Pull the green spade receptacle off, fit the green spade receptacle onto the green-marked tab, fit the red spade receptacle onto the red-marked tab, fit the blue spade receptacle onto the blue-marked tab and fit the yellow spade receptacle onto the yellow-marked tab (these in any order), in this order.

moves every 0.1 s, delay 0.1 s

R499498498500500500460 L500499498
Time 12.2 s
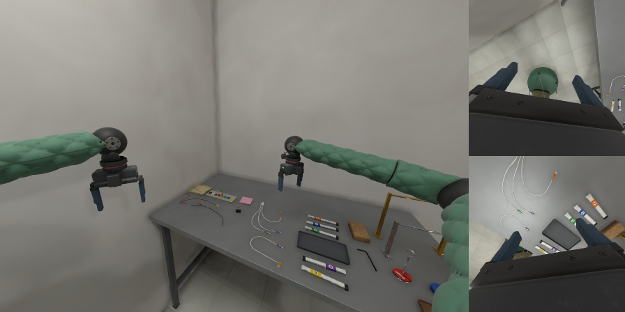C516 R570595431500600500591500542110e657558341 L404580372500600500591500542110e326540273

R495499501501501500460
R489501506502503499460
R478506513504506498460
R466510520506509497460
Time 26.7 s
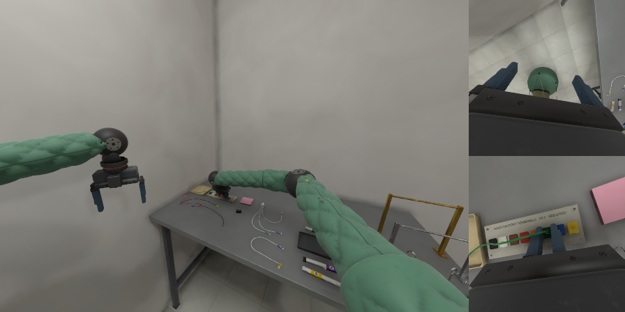C516 R486644500526582550588501453017e566569391 L405580371500600500591500542110e327540272

R490479486500502504509
R484481483497506513500
R476486483495509523500e501507500
R471494484492513531500
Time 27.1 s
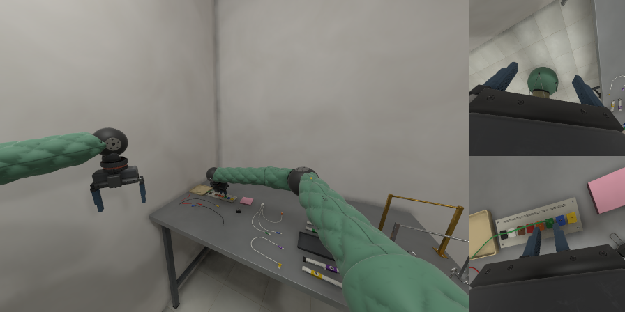C516 R482637495521585549586508449026e570567391 L405580371500600500591500542110e327540272

R466497484489516537500
R465500484486517539500e505532498
R465499485484517538500e503533497
R465499484481517538500e499536498
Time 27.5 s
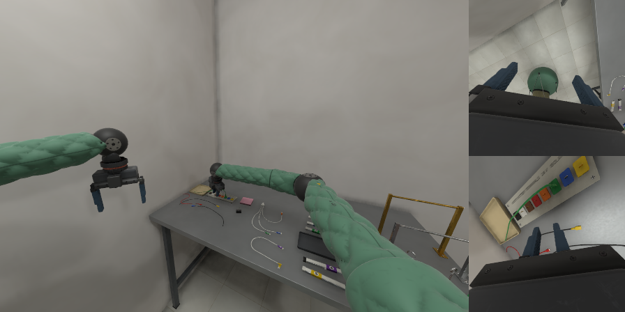C516 R468636489484592535560537429026e576574390 L405581371500600500591500542110e327540273

R465500484479517537500e496540497
R464499484477516535500e491542496
R463500484474515535500e487544495
R465502485475512531500
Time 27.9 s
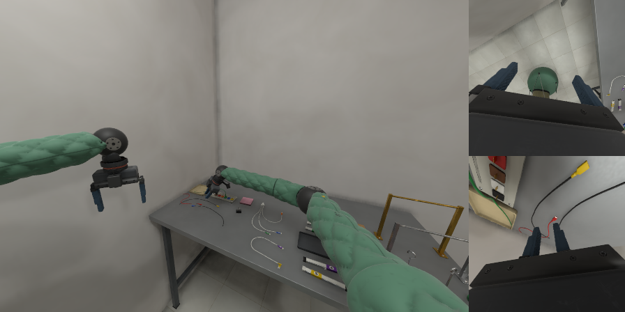C516 R452636483443580517519533407026e578588388 L405580371500600500591500542110e327540273

R468505487476509527500
R473510490482506520500
R480515494490504511500
R486515496496502505500
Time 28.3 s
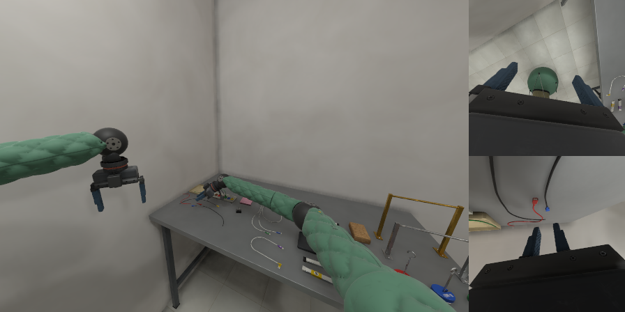C516 R439638478418557504498504400026e574604385 L405580371500600500591500542110e327540273

R492510498499500502500
R496504499
R499500499
hold
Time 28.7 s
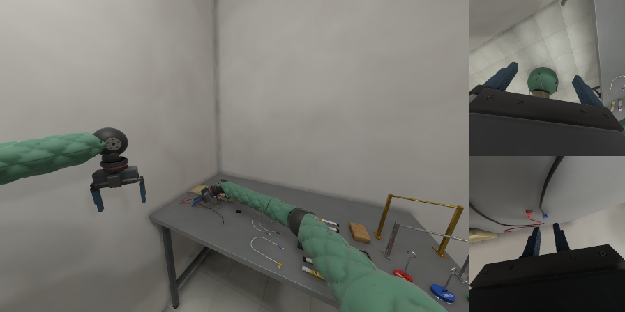C516 R435644477415553503496499400026e570609384 L405580371500600500591500542110e327540272

hold
R499502499
R497506498501500500500
R495509498
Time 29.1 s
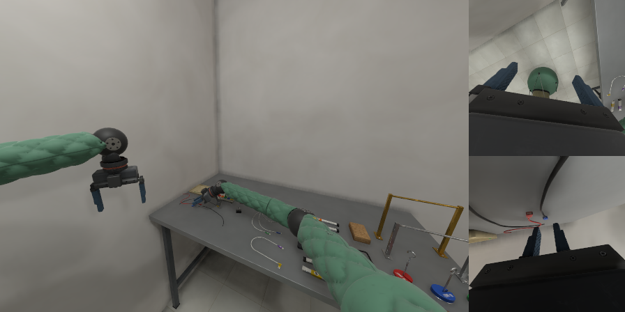C516 R435645478415553503496499400026e570609384 L405580371500600500591500542110e327540273

R495509498
R496507498
R498503499
R499500499
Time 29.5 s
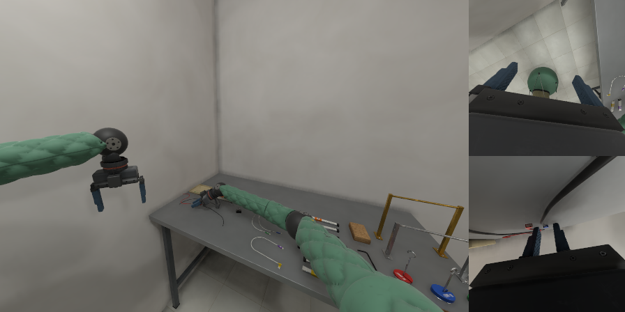C516 R433649477415553503496500400026e568612383 L405580371500600500591500542110e327540273

hold
R499500499500500500474
hold
hold
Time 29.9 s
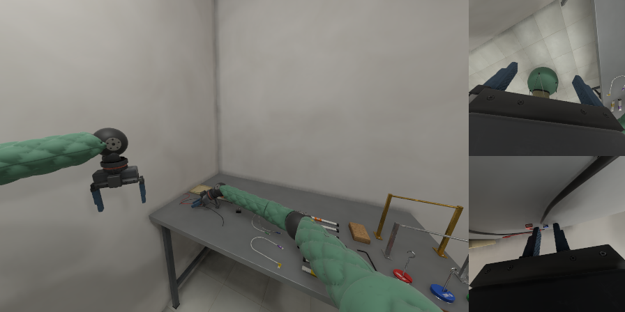C516 R433649477415553503496500400025e567612384 L405580371500600500591500542110e327540273

hold
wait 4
R500496499
R500490499501500499500
R502481500502499498500e493488504
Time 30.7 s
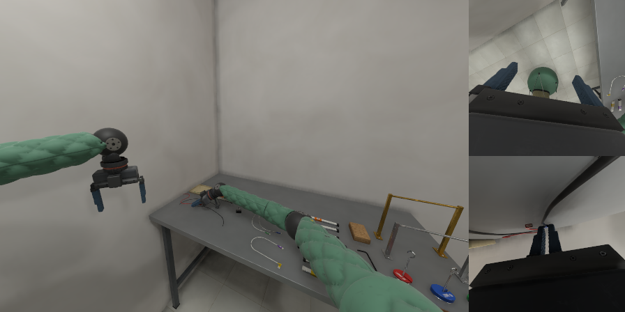C516 R433649477415553503496500400008e567612384 L405580371500600500591500542110e327540273

R507475500504499496500
R515477501510497490500
R523482503515494484500
R530488505519491478500
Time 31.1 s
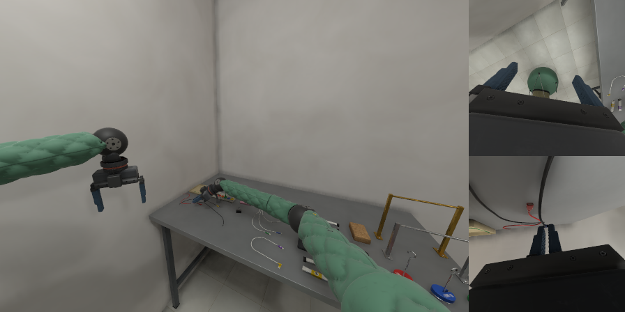C516 R436641478419559506499508400008e571604385 L405580371500600500591500542110e327540272

R534493506521489474500
R536495507521488472500e499464507
R536495506520487471500
R536494506518487471500
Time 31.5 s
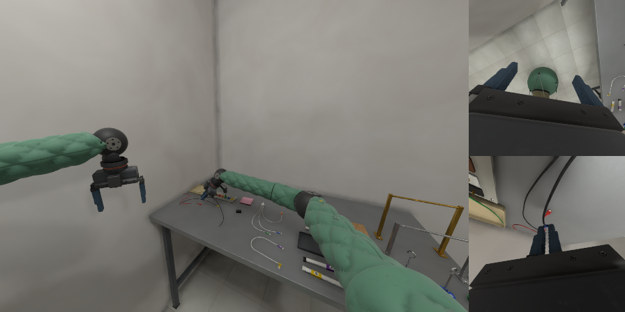C516 R450638481443581516522533408008e577589388 L405580371500600500591500542110e327540273

R536495506517486470500
R536495506515485469500
R535495506513485468500e483477505
R535495506511484467500e482478504
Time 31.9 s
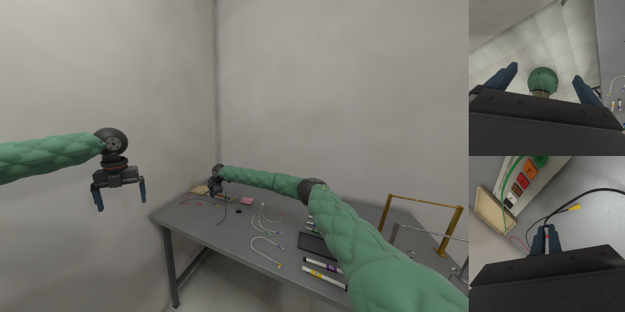C516 R466637484477593530556538426008e579577389 L405580371500600500591500542110e327540273

R535495506509485468500e481481504
R533497507507486470500
R530499508505488473500
R525504512503492481500 L500499499
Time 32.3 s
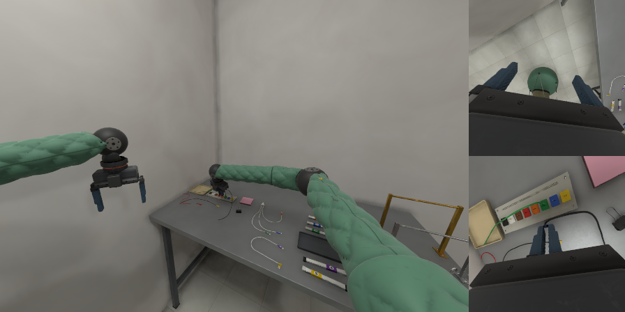C516 R481636487512590542583514446008e576566390 L405580371500600500591500542110e327540273

R519508515502496489500
R513512513501498494500
R507511509e484508502
R503507504
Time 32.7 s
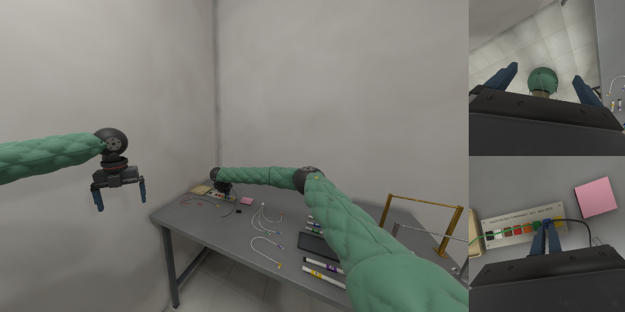C516 R490639493526585546588498453008e574566390 L405580371500600500591500542110e327540273

R500502501
hold
hold
hold
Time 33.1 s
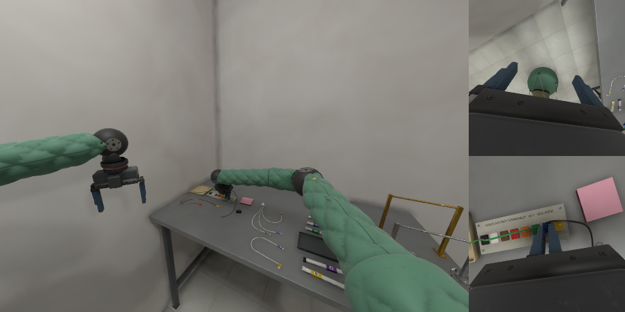C516 R491642495527585546588498453008e573567390 L405581371500600500591500542110e327540273

R501500499
R501501498
hold
hold
R500498499
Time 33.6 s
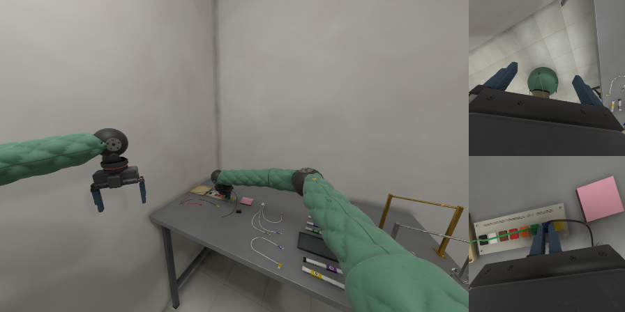C516 R491643495527585546588498453008e573568390 L405581371500600500591500542110e327540273

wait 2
R499500498
R499503498
R500504499
R500505499
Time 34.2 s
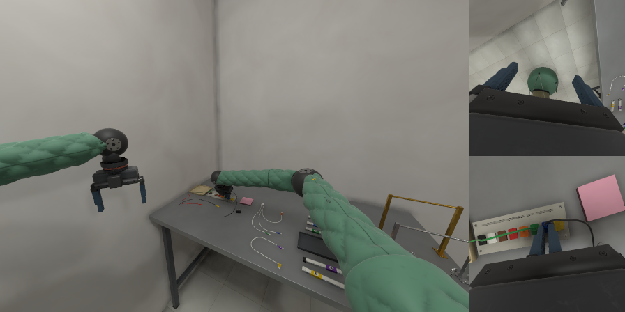C516 R491644495527585546588498453008e573568390 L405581371500600500591500542110e327540273

hold
R500504499
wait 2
R500506499
R501509499
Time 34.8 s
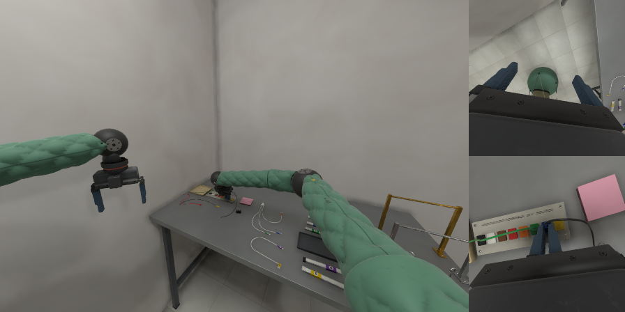C516 R491645495527584546588497453008e572569391 L405581372500600500591500542110e327540273

R501512499
R501514499
R501516499
R501516499
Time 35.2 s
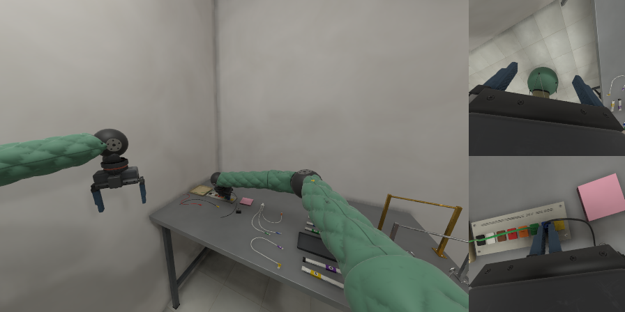C515 R491646496527584547588498453008e572570391 L405581372500600500591500542110e327541274

hold
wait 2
R501508499
R501503499
R501500499
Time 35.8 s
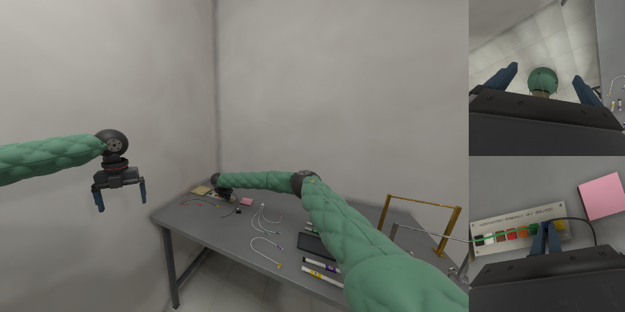C515 R490646496527584548588498453008e571570392 L405581372500600500591500542110e327541274

R501497499
R500496499
hold
hold
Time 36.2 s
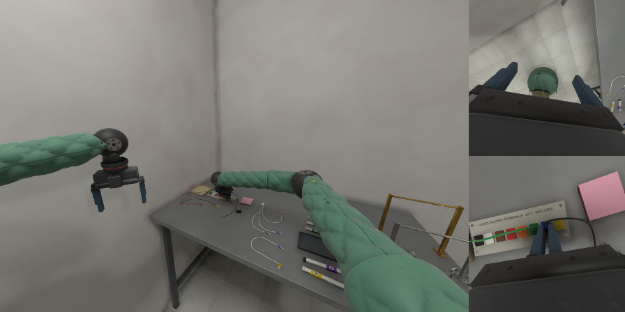C516 R491646495527585546588497453008e572570390 L405581371500600500591500542110e327540273

hold
hold
R500497498
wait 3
R500497498500500500510
R500497498500500500509
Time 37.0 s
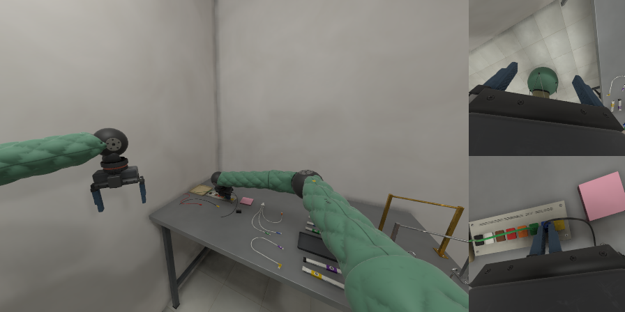C516 R491646494526585546588498453008e573570390 L405581371500600500591500542110e327540272

hold
hold
R499498498
R498494497
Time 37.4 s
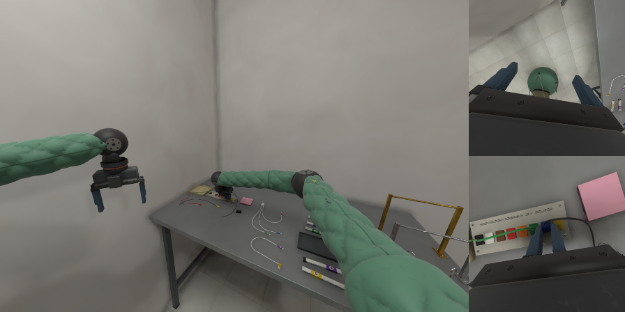C516 R491646495526585546588498453017e573570390 L405581371500600500591500542110e327540273

R497487494500500499500
R494481490500499498500
R490480488498495495509
R485483488495487489500
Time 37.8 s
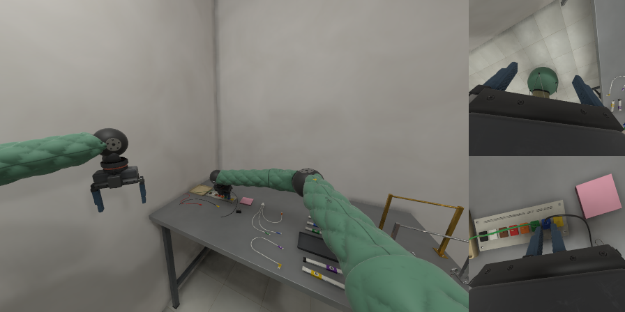C516 R489641492527585546589496454017e573568390 L405581371500600500591500542110e327540272

R479487489493480483500e465493504
R476494492490475478500e456492503
R474496493487471474500
R475497493486471473500
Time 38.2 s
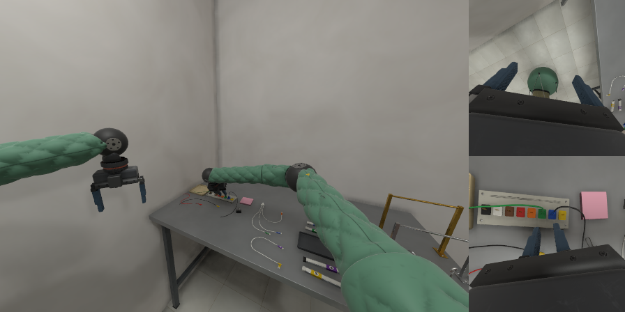C516 R481636489534582545594471482026e564562391 L405580371500600500591500542110e327540273

R475498492485470473500
R474498492484471474500
R475498493483472474500e446502496
R474498493481472473500e442503494
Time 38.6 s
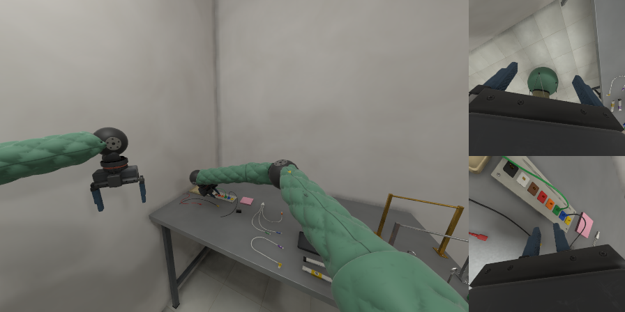C516 R471636486546577545573439530026e547559391 L405580371500600500591500542110e328540273

R476497493481474473500
R475499492479474473500
R475499493478474473500
R476498494478475474500
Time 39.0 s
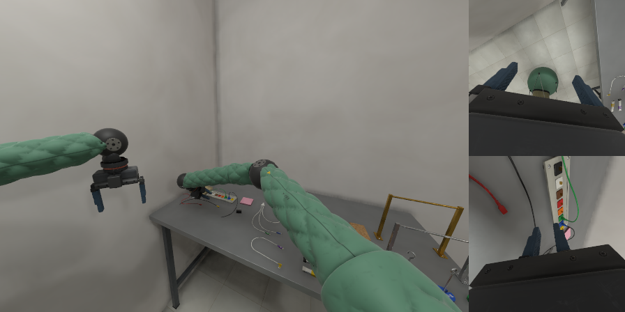C516 R459637484558569544525434571026e528559389 L406581371500600500591500542110e328540273

R475498493477476474500e441519484
R476498493475477473500e439522480
R477498493476479475500e442526480
R482502495479483479500e450531478
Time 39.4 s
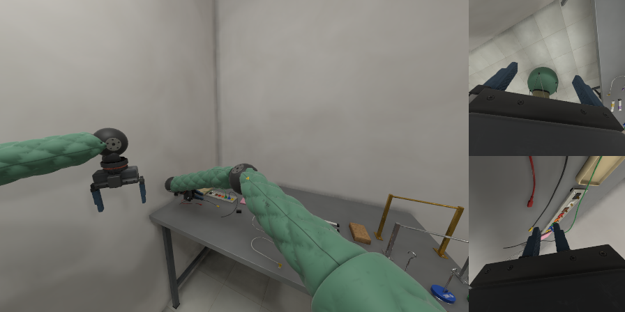C516 R448636481567560543474465590026e508562384 L406581371500600500591500542110e328540273

R490507497483487483500e456534480
R499514500489491489500
R505515502495496495500
R507512502
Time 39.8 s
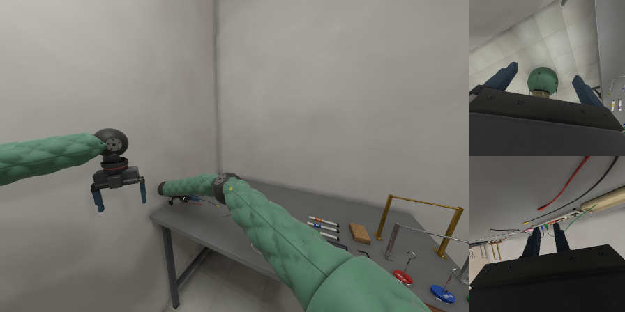C516 R443640481573553542451498587026e496569379 L406581371500600500591500542110e329540273

R506507501500499500500 L502498499
hold
hold
hold
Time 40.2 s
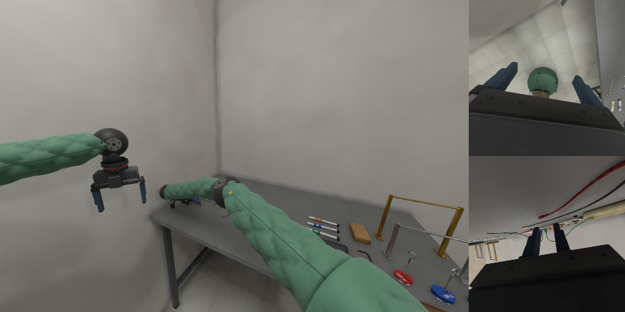C516 R444644482573553543449500586026e496572379 L406581371500600500591500542110e328540273

R502499498
R503500498500501500500
R504503499500503500500
R506507499500505500500
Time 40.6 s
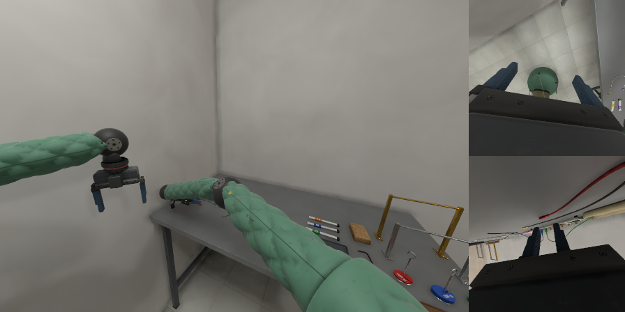C516 R444645482574553542450500587026e496572379 L406581371500600500591500542110e328540273

R507510499501506500500
R507508499501504500500
R506507498500502500500
R506502498
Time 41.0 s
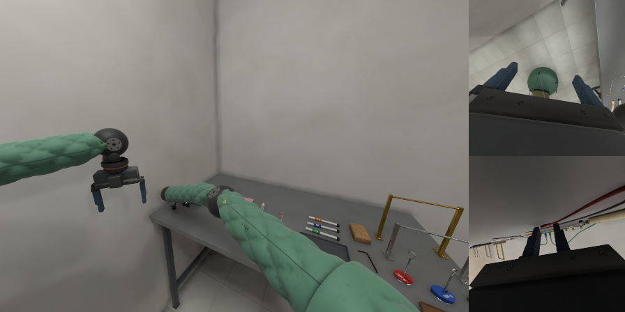C516 R446649482577553537456500590026e491579376 L406581371500600500591500542110e329540273

hold
hold
hold
R504501498500500501474
hold
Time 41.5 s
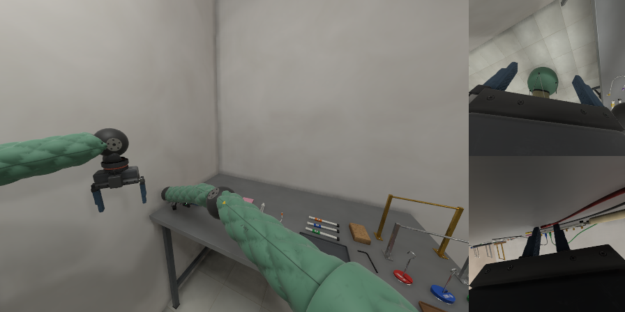C516 R446649483577552537457500590026e491580376 L406581371500600500591500542110e328540273

hold
hold
L501499500
hold
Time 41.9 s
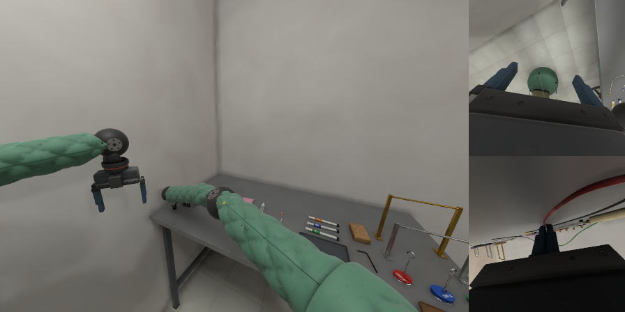C516 R446649483577553537457499590003e491580376 L406581372500600500591500542110e328540274

hold
R505500496e490519493
R508498495e497513498
R519496492499501500500e511503507
R528496488499502500500
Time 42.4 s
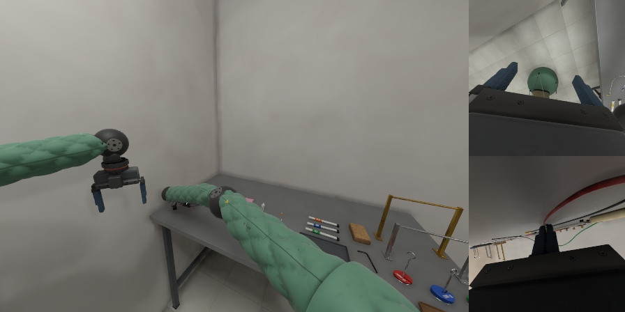C516 R447649482576553537457500590002e494580378 L406581371500600500591500542110e329540273

R534497487499503501500
R531500487499503501500 L502497499
R521502490
R509503495500502500524
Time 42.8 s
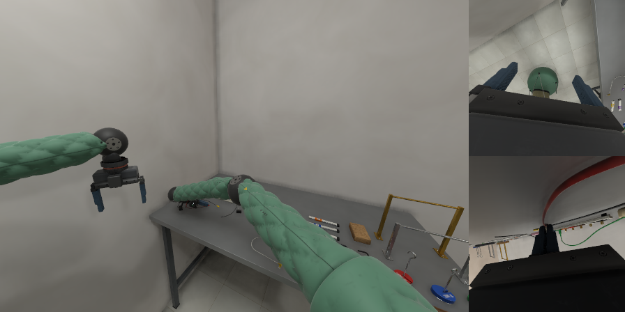C516 R459649477577553534459500591002e511572385 L406580371500600500591500542110e328540273

R504503498
L500500500
R503503499 L501499500
hold
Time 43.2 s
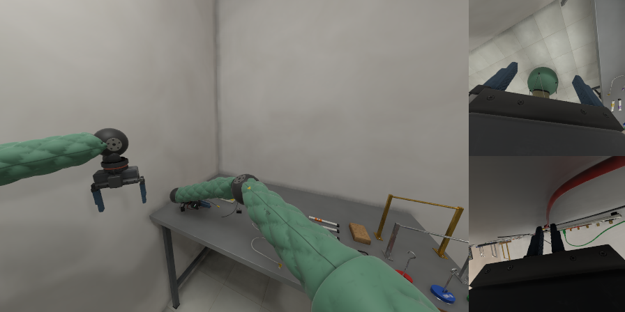C516 R461649476578553533461500592024e513572386 L406581371500600500591500542110e328540273

hold
R503500500 L502499500
R500495499
R497489498
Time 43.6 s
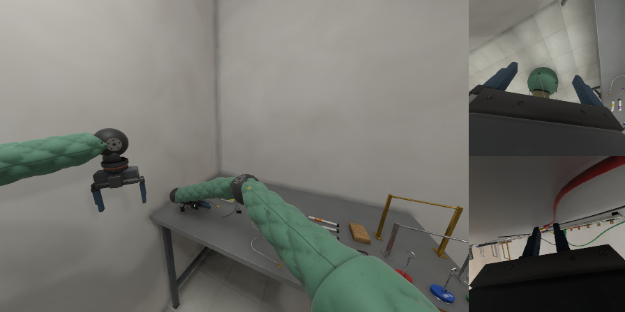C516 R461649476578553533461500592026e513572386 L406581372500600500591500542110e328540274

R497488498
hold
R502497498
hold
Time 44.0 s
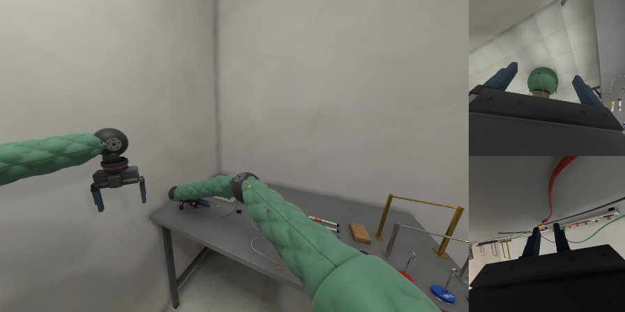C516 R460646476578553533461500592026e513570386 L406581371500600500591500542110e328540273

hold
R502500499500504500500
R503500499500509500500
R504501500500514500500
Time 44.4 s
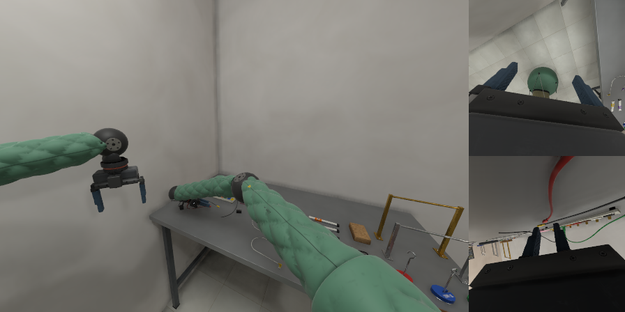C516 R460646476579553531463500593026e512571386 L406581371500600500591500542110e328540273

R506502499500517500500 L501498499
R506503498500515500500
R507504497500510499500
R506503496501505499500
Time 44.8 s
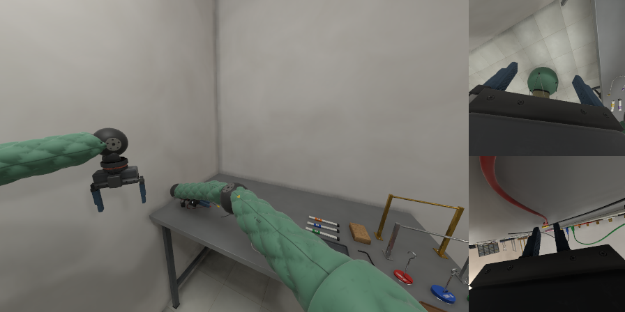C516 R461648476584553513484501599026e501580381 L406581371500600500591500542110e328540273

R505502496
hold
R504500496500500500474
R504500496 L502499500
